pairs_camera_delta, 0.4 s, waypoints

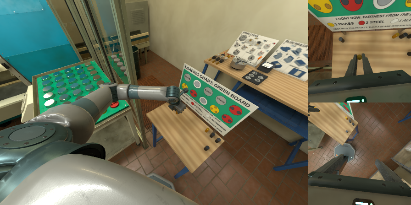R 443 161 227, 0 64 77, 91 33 -27, 128. L 170 60 776, 29 40 87, 66 57 -48, 19. Base. Head 25 50. Camera 763, 0 -64 -77

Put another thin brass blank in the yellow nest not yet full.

R: position x=+0 y=+0 z=+0 | L: position x=-171 y=+27 z=-21 rotation rx=-0.2 ry=-5.6 rz=-6.6 grip=-19 | base forward=+0 left=+0 turn_left=+0.0
